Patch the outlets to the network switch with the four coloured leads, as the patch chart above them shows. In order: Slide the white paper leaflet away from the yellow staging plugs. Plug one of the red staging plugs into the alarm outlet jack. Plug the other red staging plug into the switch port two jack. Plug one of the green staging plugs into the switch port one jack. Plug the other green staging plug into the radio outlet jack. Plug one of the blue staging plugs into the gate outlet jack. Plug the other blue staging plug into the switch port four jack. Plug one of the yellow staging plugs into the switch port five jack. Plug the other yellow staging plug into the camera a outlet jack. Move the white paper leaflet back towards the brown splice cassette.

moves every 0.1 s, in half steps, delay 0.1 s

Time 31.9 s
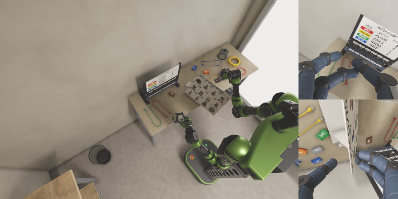C563 R660843473448584517432472433040t500471645i512527646m488528647e695845387 L547823372437539568562472573002t500515646i512479647m488512632e632849276

L499500497m500509488
Lm500508488
Lm500507488
Lm500507488
Lm500506488
Lm500506488
Lm500506487
Rt500517500i500494500m500484500 Lm500505487
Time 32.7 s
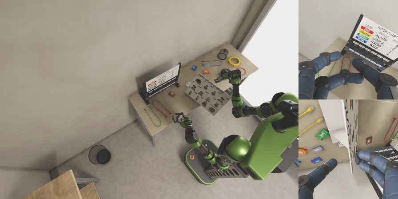C563 R660843473448584517432472433040t500471645i512527646m488528647e695845387 L547823372437539568562472573000t500515646i512479647m488518619e632849277

Rm500473490 Lm500505488
Rt500514500m500473490 Lm500503488
Rm500474487 Lm500501489
Rm500477484 Lm500500490
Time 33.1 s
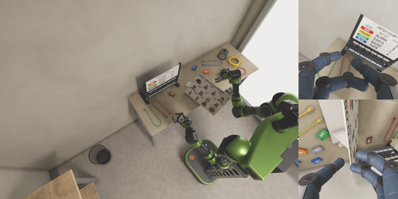C563 R660843473448584517432472433011t500486646i512522646m488506640e695845387 L547823372437539568562472573000t500514646i512479647m488522607e632849277

Rm500479483
Rm500485485
Rm500489486
Rm500492487
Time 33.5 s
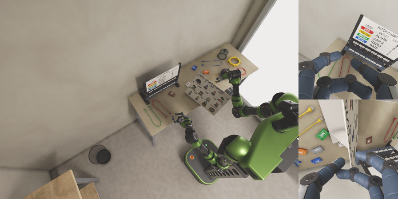C563 R660843473448584517432472433001t500486646i512521646m488486628e695845387 L547823372437539568562472573000t500513645i512479647m488521597e632849277

Rm500493487
Rm500494487
Rm500494487
Rm500494487
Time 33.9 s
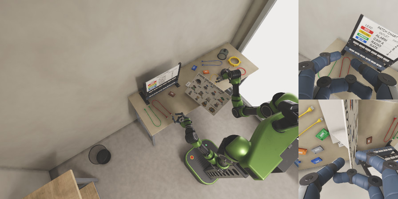C563 R660843473448584517432472433000t500485646i512521646m488483621e695845387 L547823372437539568562472573000t500513645i512479647m488521597e632849277

Rm500495487
Rm500496487 B500504501
Rm500498488 B499515506
Rm500499489 B498530512
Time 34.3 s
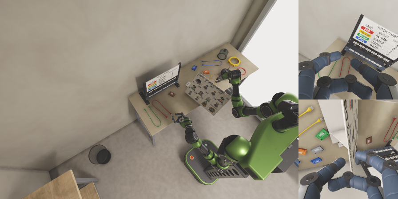C563 R659843473448584517432471433000t500487646i512521646m488479606e694845386 L547823371437539567562472574000t500513645i512479647m488521597e632849276

B497543517
Rm500500497 B496552520
B496556522
B496555521
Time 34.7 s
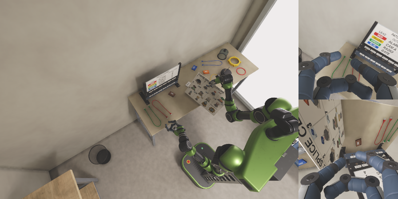C563 R635843458448584514436472429000t500487646i512521646m488478597e678845376 L528823351433539564558472577000t500513645i512479647m488521597e621849264

B497547518
B497535514
B498520509
B500509504
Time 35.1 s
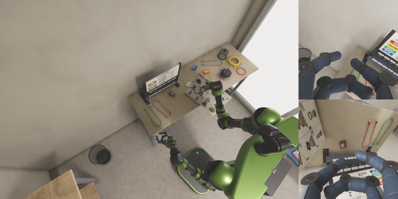C563 R612842443447584512439472426000t500487646i512521646m488478597e659845363 L511823330431539561554472579000t500513645i512479647m488521597e608849247

B505509504
B511520509
B517534515
B521545519
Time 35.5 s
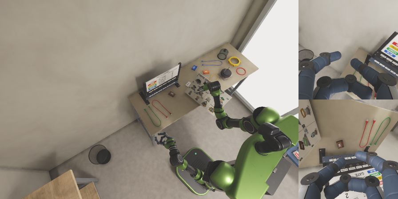C563 R606843443446583510441471425000t500487646i512521646m488478597e651845360 L508822328429538559552473581000t500513645i512479647m488521597e602849243

B524552522
B526556524
B526555525
B524550523
